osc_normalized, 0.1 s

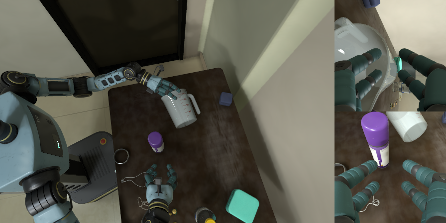R 439 -340 184, 39 66 -64, 87 -50 1, 35, tips 19 -26 131, 19 25 131, -19 26 131, -19 -25 131. L 647 -73 119, 55 -80 -23, -1 -28 96, 24, tips 19 20 131, 19 -20 131, -19 -20 131, -19 20 131. Camera 455 -403 922, 14 32 -94, 88 -48 -3

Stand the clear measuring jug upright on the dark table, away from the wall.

[0.000, 0.000, 0.000, 0.000, 0.000, 0.000, 0.38, 0.000, 0.000, 0.000, 0.000, 0.000, 0.000, 0.000, 0.000, 0.000, 0.000, 0.000, 0.000, 0.000, 0.000, 0.000, 0.000, 0.000, 0.000, 0.70, 0.000, -0.041, -0.001, 0.000, 0.029, 0.000, 0.000, 0.038, 0.000, 0.000, -0.042, 0.001]
